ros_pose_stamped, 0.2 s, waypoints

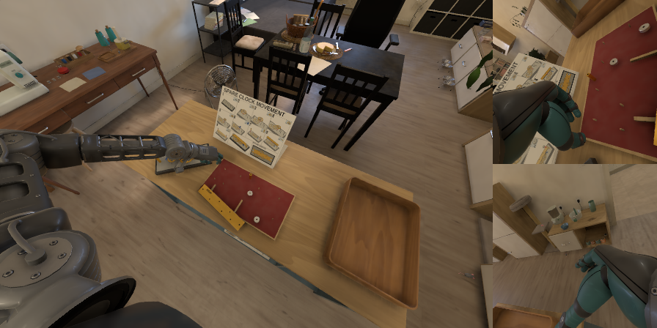R 255 -553 293, 78 25 -57, 9 -95 -29, 96, tips 15 -12 123, 21 106 124, 4 106 125, -13 107 122. L 458 416 120, 21 17 -96, -71 71 -3, 27, tips 15 -26 124, 24 -68 125, 7 -68 125, -10 -40 66. Base. Head 36 59. Camera 215 40 786, 42 31 -85, 59 -81 0
right_pose: {position: {x: 0.2546, y: -0.5531, z: 0.2926}, orientation: {x: -0.887, y: 0.022, z: -0.437, w: 0.151}}
right_gripper: {position: 0.0960}
right_thumb: {thumb_x: 0.0149, thumb_y: -0.0120, thumb_z: 0.1231}
right_index: {index_x: 0.0211, index_y: 0.1056, index_z: 0.1242}
right_middle: {middle_x: 0.0039, middle_y: 0.1063, middle_z: 0.1253}
right_ring: {ring_x: -0.0126, ring_y: 0.1067, ring_z: 0.1216}
left_pose: {position: {x: 0.4581, y: 0.4157, z: 0.1204}, orientation: {x: -0.380, y: 0.915, z: 0.039, w: 0.130}}
left_gripper: {position: 0.0274}
left_thumb: {thumb_x: 0.0152, thumb_y: -0.0256, thumb_z: 0.1243}
left_index: {index_x: 0.0238, index_y: -0.0681, index_z: 0.1252}
left_middle: {middle_x: 0.0066, middle_y: -0.0679, middle_z: 0.1253}
left_ring: {ring_x: -0.0099, ring_y: -0.0400, ring_z: 0.0658}
base: {forward: 0.0000, left: 0.0000, turn_left: 0.000}
head: {pan: 0.629, tilt: 1.024}

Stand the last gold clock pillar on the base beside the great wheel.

right_pose: {position: {x: 0.2545, y: -0.5531, z: 0.2926}, orientation: {x: -0.887, y: 0.022, z: -0.437, w: 0.151}}
left_pose: {position: {x: 0.5014, y: 0.3201, z: 0.1206}, orientation: {x: -0.297, y: 0.943, z: 0.039, w: 0.146}}
left_gripper: {position: 0.0278}
left_thumb: {thumb_x: 0.0154, thumb_y: -0.0256, thumb_z: 0.1243}
left_index: {index_x: 0.0238, index_y: -0.0678, index_z: 0.1254}
left_middle: {middle_x: 0.0066, middle_y: -0.0683, middle_z: 0.1254}
left_ring: {ring_x: -0.0099, ring_y: -0.0407, ring_z: 0.0651}
head: {pan: 0.628, tilt: 1.024}
